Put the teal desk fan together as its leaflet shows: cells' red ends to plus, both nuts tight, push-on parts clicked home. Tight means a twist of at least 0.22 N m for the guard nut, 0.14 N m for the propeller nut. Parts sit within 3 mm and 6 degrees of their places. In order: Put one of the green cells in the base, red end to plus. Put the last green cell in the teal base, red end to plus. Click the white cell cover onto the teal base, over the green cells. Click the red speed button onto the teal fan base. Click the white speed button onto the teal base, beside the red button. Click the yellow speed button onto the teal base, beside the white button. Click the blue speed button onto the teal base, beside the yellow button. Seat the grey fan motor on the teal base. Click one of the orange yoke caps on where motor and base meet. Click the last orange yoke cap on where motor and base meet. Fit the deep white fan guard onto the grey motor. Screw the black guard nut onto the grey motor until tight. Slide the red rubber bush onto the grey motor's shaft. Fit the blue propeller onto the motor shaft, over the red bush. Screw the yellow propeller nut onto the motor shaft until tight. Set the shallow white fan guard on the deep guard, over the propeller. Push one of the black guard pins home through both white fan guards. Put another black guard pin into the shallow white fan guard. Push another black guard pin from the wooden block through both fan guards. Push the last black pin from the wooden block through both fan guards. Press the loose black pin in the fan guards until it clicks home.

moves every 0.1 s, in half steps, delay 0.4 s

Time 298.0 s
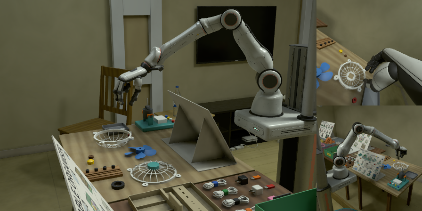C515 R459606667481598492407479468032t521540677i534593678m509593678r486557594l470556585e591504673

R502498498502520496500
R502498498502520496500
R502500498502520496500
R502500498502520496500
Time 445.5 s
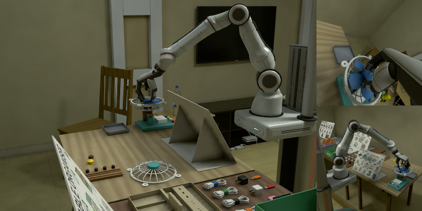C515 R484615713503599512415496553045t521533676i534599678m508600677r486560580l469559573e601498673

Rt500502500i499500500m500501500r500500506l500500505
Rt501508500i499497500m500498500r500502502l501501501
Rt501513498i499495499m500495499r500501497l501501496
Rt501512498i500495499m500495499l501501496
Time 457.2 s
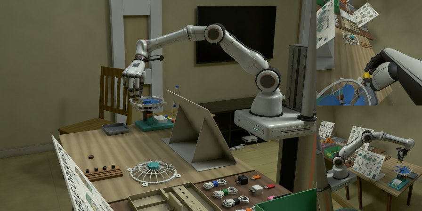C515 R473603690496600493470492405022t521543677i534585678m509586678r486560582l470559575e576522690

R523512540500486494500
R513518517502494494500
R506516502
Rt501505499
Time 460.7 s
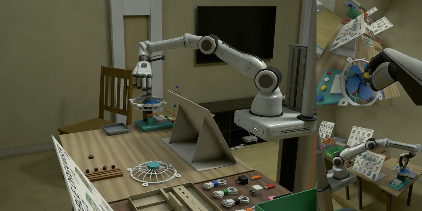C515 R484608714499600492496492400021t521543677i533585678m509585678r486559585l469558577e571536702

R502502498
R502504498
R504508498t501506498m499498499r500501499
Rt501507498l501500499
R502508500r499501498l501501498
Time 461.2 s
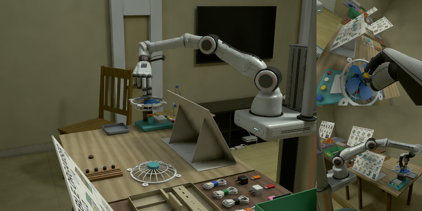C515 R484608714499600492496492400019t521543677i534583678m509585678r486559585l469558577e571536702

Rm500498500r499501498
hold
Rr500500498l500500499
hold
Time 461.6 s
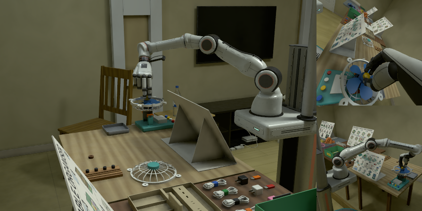C515 R484609714499600492496492400019t521543676i534583678m508584677r486559584l469558576e571536702

hold
R502504498i499497499r500500502l501499502
R502500498t501505499i499498499m500499500
Rt500502500i500499500r500500501l500500501
Rt500499500i500501500m500501500r500500498l500501498
Rt500499500i500501500m500502500l500501498
Rt500498500i500502500m500503500
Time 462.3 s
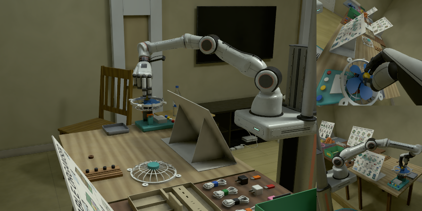C515 R484608714499600492496492400019t521543676i534583678m508584678r486560583l469558575e571536702

Rt500498500i500503500m500503500
Rt500494500i500508500m500508500r500500502l500499502
Rt500490500i500517500m500512500r500497504l501497504
Rt500491500i500514500m500512500r500498509l501499503
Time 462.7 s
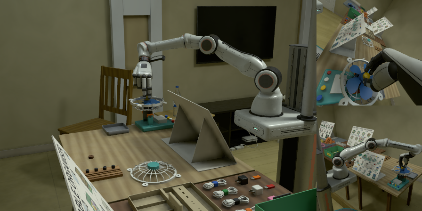C515 R484609714499600492496492400022t521542677i534584678m508586678r486559582l469559574e571536702

Rt500496500i500508500l502497505
Ri500501500r500500506
Rl501498504
Rr500500503
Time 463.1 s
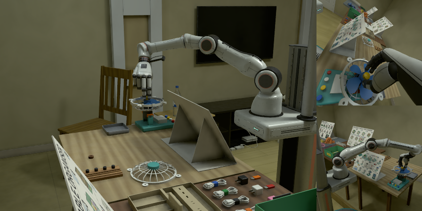C515 R484609714499600492496492400045t521532677i534600678m509598678r486557586l469556577e571536702

R504498498500498500500l500500502
Rl500501502
R504498498502496500500
R504500498502494500500l500501501
R502500498502494500500l500501501
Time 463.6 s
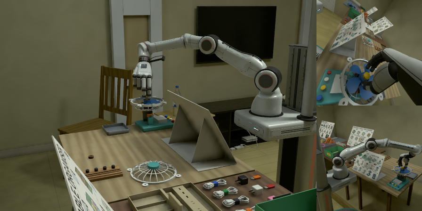C515 R484609714499600492496492400048t521532677i534601678m509601678r486557593l470554582e571536702

R502502498502496500500
R504500496502496500500
R504500498502496500500
R504498498502496500500
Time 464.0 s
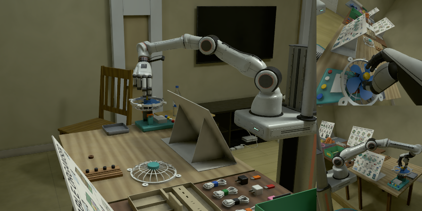C515 R484609714499600493499493400048t521532677i534601678m509601678r486557594l470555584e571537702

R504500498
R502498498502498500500
hold
R502498498
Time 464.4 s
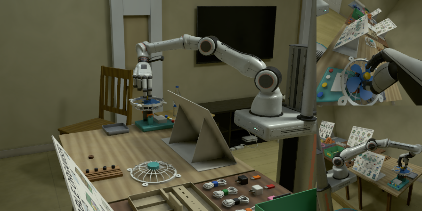C515 R484610714500600494502494400048t521532677i534601678m509601678r486557594l470556585e570538702

hold
hold
hold
hold
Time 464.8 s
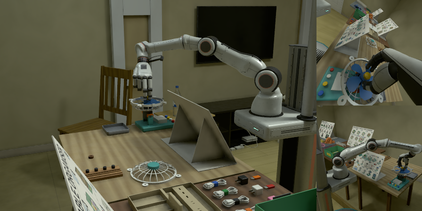C515 R484610713500600495504496400048t521532677i534601678m509601678r486557594l470556585e570538701

R502496500500502498500t500503500i500497500m500498500
Rt500509500i500491500m500492500
R504498500500500500500t500512500i500488500m500489500
Rt500512500i500489500m500489500
Rt500502499i499498499m500499499r500500499
R502498498t501504498i499498499m500500499r500501496l501500497
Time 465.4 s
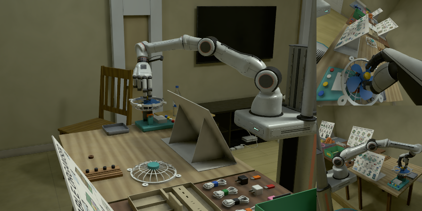C515 R484610714501600496503496400045t521533677i534599678m509600678r486557594l470556585e569539701

R502498498500502500500t501506498i499498499m500499499r500500496l501501496
R502498498500516500500r500500496
R504498498500532500500r500500496l501501496
R504496496500550502500t500504499r500500496
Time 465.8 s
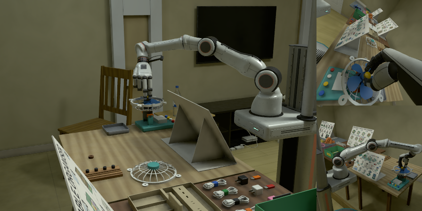C515 R485610714500600496503495400026t521543677i533589678m509591677r486557593l470556584e569539702

R504496496500564502500t501505499m500498500r500501496l500501497
R504496496500570504500t501506499r500501496l500501497
R504496496502574504500r500501496l500501497
R506496496502574504500t502507499i500497500m500497499r499501496l500501497
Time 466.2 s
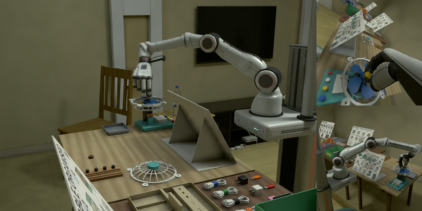C515 R484610714501600495487496401023t521545676i533588677m509590677r486557588l470557579e572534701

R504496496502574504500r499501497l500501497
R504496496502574504500i500496499m500496499r499502498
R504496494502574504500t502508498r500502498
R504496496502570504500
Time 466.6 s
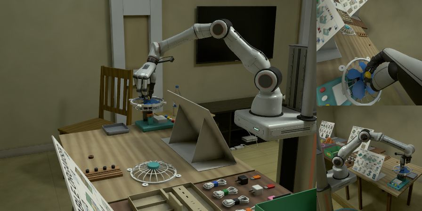C515 R485610714499600496438496421023t521545676i533588677m509590677r486558583l470558575e585516697

R502498496502564502500
R502498496504556502500
R502496496504546502500
R502496496502538502500
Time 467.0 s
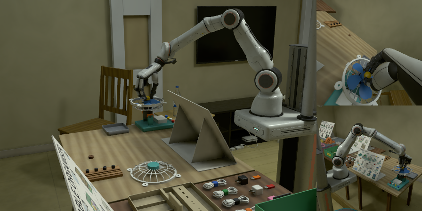C515 R485610714497600497404496472022t521545676i534587678m509590678r486560580l469559573e600501686

R502498496502534500500
R502496498502532500500
R500496498502528500500
R500496498502526500500
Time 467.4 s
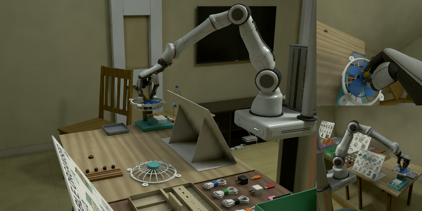C515 R485610713496600499400496505022t521545676i534587678m509590678r486560580l469559573e604498681

R502496496502526500500
R502496498502526500500
R500496498502524500500
R500496498502526500500
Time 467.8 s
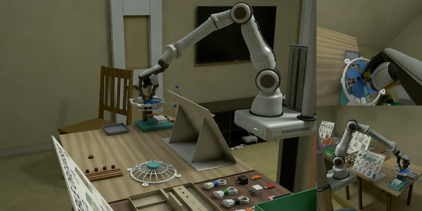C515 R485610713496600500404496527022t521545676i534587678m509590678r486560580l469559573e606497678

R500496498502532500500t503507498i499496499m500495498r499501499
R500496498502536500500
R500496498502536500500
R500496498502540500500
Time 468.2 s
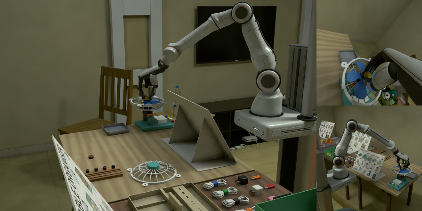C515 R485610713496600501411496545022t521546676i534587678m509590678r486560580l469559573e606496675

R500496498502556500500
R498496498502568500500
R498496498502574498500
R498496500502574498500
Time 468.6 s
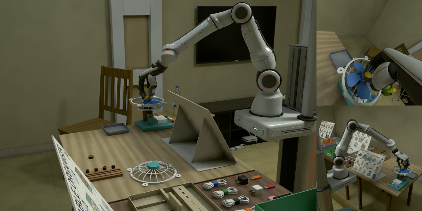C515 R485610713496600502426496567022t522545676i534588678m509589678r485561579l469559573e604497673

R498494500500574498500
R500494500500574498500
R500496500500574498500
R500496500502574500500
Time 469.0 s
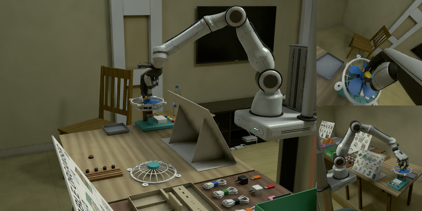C515 R485610713498600504468496594022t522545676i534588678m509589678r485561579l469559573e596500670

R500496502500574500500
R500496502500572498500
R500496502500568498500
R500496500498564500500t500508498
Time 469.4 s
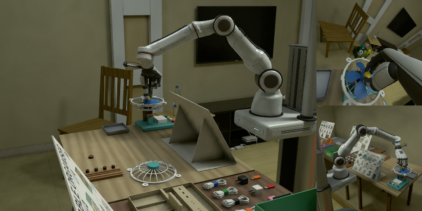C515 R484610713500600504522496597022t523545676i534588678m509589677r485561579l469559573e582511669

R502496500498554500500
R504498500498540500500
R502498498498522500500
hold
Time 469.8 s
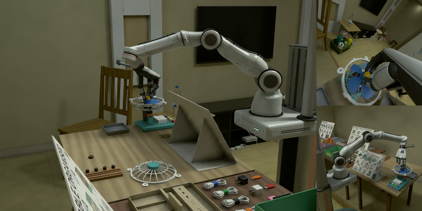C515 R484610713503600504568495573022t523545676i534588678m509589677r485561579l469559573e567527672

R504496498500500500500
hold
hold
hold
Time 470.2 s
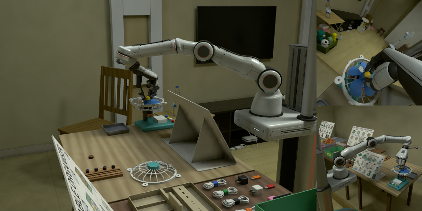C515 R484610713503600502584496554022t522545676i534587678m509589677r485561579l469559573e559542675

hold
hold
R504494500
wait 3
Rt501504499i500498499m500498499
Rt500501500i500499500m500499500l500500501
Rt500499500i500501500m500501500l500500501
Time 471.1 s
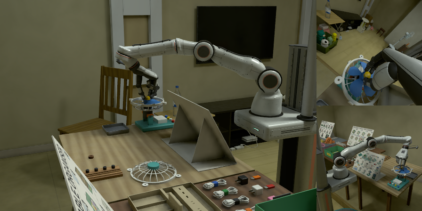C515 R484610714503600503584496554023t522545676i534588678m509589678r485561579l469559573e560542675

Rt500499500i500502500m500502500l501500500
Rt500498500i500503500m500503500l501500500
Rt500498500i500503500m500503500
Rt500491500i500509500m500508500r500498505l501498503
Rt500491500i500510500m500508500l500499505
Rm500507500r500497510l501496505
Rt500497500r500500506l501498506
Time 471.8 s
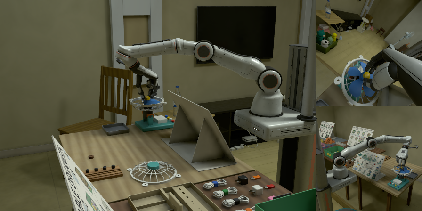C515 R484610714503600503584496554027t521542676i534589678m509591678r485561579l469559573e560542675

Rr500500505l501499505
Rr500500503l501501504
R504498498500488500500r500499504l501500503
R504498498500468500500r500500502
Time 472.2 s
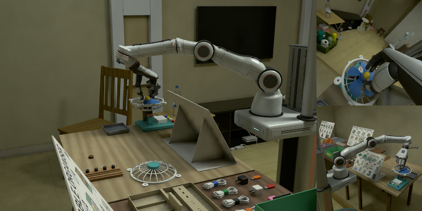C515 R484610714503600503584496554045t521533676i534600678m509600678r485558586l469557578e560542675

R504494498502452500500r500499502
R502494496502440500500
R502496494500434500500
R504496496500428502500
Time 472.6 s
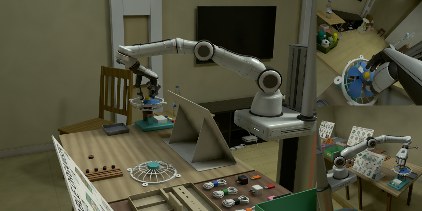C515 R484610714504600503582496557047t521532676i534600678m509601678r486558592l470556583e560540675

R504496496502422502500
R504494496502416502500
R504496496500414502500
R504496498500414502500
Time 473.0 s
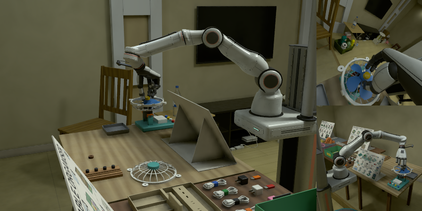C515 R484610713503600504552495585047t521532676i534600678m509601678r486557594l470555584e570523671

R506496498500416502500
R506496498500416502500
R506496498500424502500
R504496500500438502500
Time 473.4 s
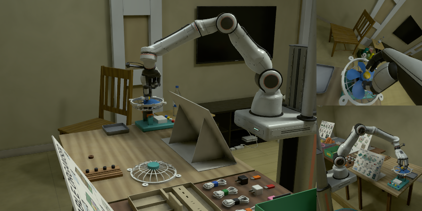C515 R484610713500600504493496600047t521532676i534600678m509601678r486557594l470555584e587506669

R504496500500450502500
R504496500498458502500
R502496502498462502500
R502496502500468504500
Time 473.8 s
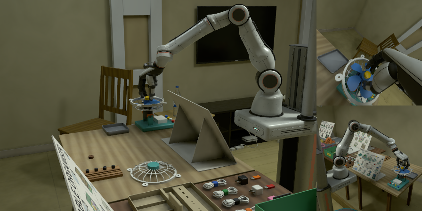C515 R485610713498600503436496577047t521532676i534600678m509601678r486557594l470555584e601498671

R502498502500472502500
R504498502498474502500
R502498502498476502500
R502496502498476500500
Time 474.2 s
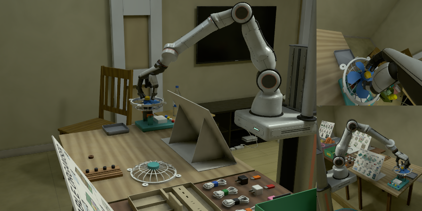C515 R485610713497600502414497551047t521532676i534600678m509601678r486557594l470555584e605496674

R502498500500474500500
R502498500500474502500
R504498500498472500500
R502496500498466500500
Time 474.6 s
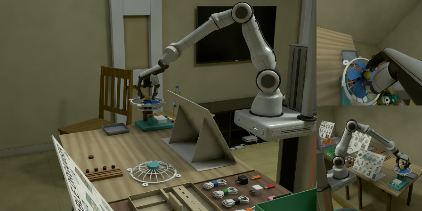C515 R485610713496600502406495533047t521532676i534600678m509601678r486557594l470555584e606496676

R500498500498462500500
R502498500498460502500
R502498502498454502500
R502498502498440500500
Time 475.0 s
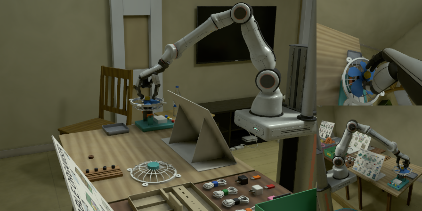C515 R485610713496600501401496514047t521532676i534600678m509601678r486557594l470555584e606497678

R502500502498426498500
R502500502498418498500
R502500502496416498500
R502500502496416498500
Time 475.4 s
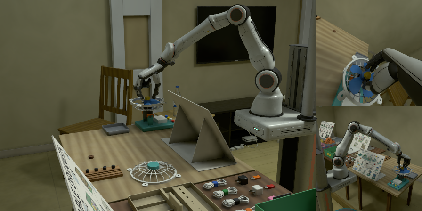C515 R485610713495600500402495482047t521532676i534600678m509601678r486557594l470555584e602499683

R502500502498420498500
R502500502498424496500
R502500500498430494500
R502500500498442494500
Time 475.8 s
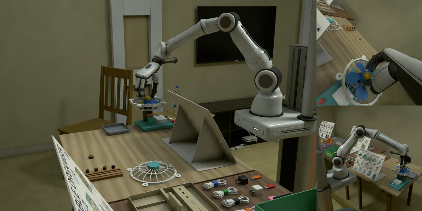C515 R485610713496600498429496430047t521532676i534601678m509601678r486557594l470555584e591509693

R502500498498460496500
hold
hold
hold
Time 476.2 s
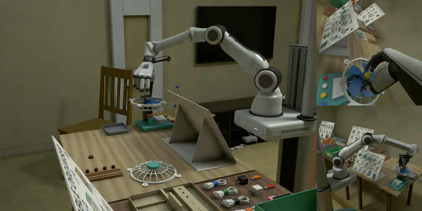C515 R485610714498600496484496401047t521532676i534600678m509601678r486557594l470555584e574530701

hold
hold
hold
hold
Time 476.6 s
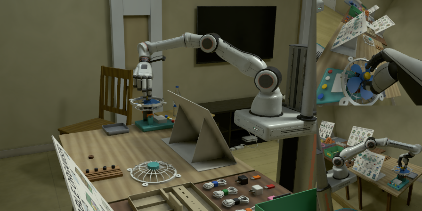C515 R485610714499600495496495400047t521532676i534600678m509601678r486557594l470555584e572534701

R502500500
R502500500502498500500
hold
R502496498500500500500
hold
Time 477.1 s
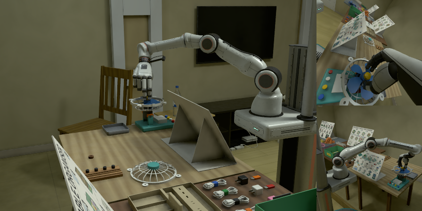C515 R485610714500600495496495400047t521532676i534600678m509601678r486557594l470555584e572535701

hold
hold
R502496498t500503500i500498500m500498500
Rt500508500i500492500m500492500
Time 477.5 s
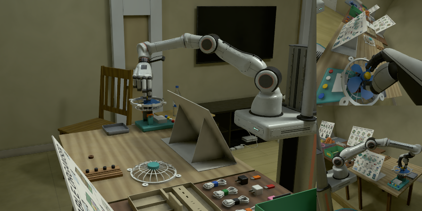C515 R485610714500600496497496400047t521532676i534600678m509601678r486557594l470555584e571535701

Rt500512500i500488500m500489500
Rt500511500i500488500m500488500
R502496498500500502500t500502500i499499500m500499500r500500499
Rt500504498i499500499m500500499r500501497l500501497
R502498498500502500500t501507498i499500499m500499499r500500496l501501496
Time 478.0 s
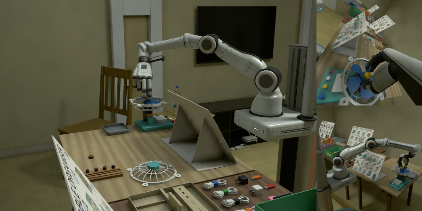C515 R484610714500600495496495400041t521535677i534598678m509598678r486557594l470555584e571535701

R504498498500516500500t501507498r500500496
R504498498500532500500i500497500r500500496l501501496
R506496496500550502500t500505499m500497499r500500496
R504496496500564502500t501506499r500501496l501501497
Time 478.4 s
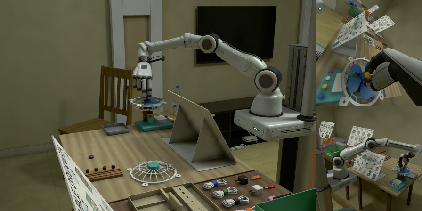C515 R484610714500600495496495400027t521543676i533590678m509591677r486557593l470556583e571535701

R504496496502572502500m500497499r500501496l500501497
R504496496502572504500t502507499i500497499r500501496l500501497
R504496496502574504500m500496499r500501496l500501497
R506496496502574504500r500501497l500501497
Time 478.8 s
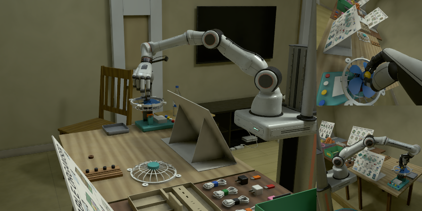C515 R484610714500600495474496403023t521545676i533588678m509590677r486557587l470557578e577527700

R504496494502572504500t501507498r500502497
R504496496502570504500
R504496496502566504500
R502496496502560502500r499502499
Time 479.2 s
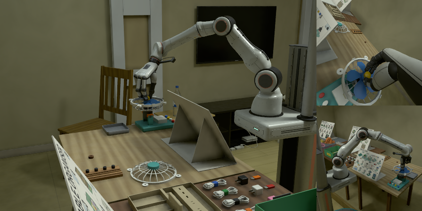C515 R484610714498600497428497431022t521545676i534588677m509589677r486558582l469558574e590510694

R502496496502554502500
R502496496504544502500
R502496496504536500500
R502496496502532500500t503507498
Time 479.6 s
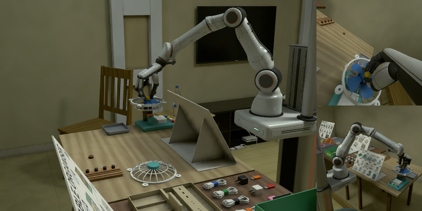C515 R485610714496600498402496482022t521545676i534588677m509589678r486560580l469559572e602499683

R502496496502530500500
R502496498502528500500
R500496498502526500500
R500496498502526500500
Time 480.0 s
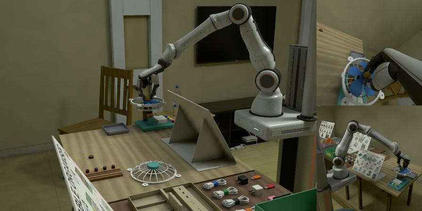C515 R485610714496600500401496510022t521545676i534588677m509589678r486561579l469559572e605497679

R500496496502528500500
R500496496502528500500
R502496498502530500500
R502496498502536500500
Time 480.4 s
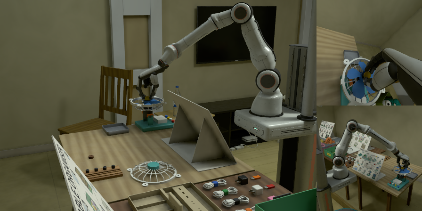C515 R485610713496600501405496531022t522545676i534588678m509589678r486561579l469559572e606496677

R500496498502540500500
R500496498502540500500
R500496500502552500500
R500494500502566500500
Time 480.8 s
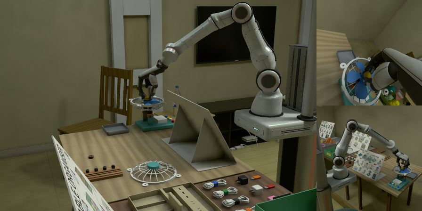C515 R485610713496600501414496551022t522545676i534588678m509589678r486561579l469559572e605496674

R498494498502572500500
R498494498502572500500
R498494500502572498500
R500494500500572498500
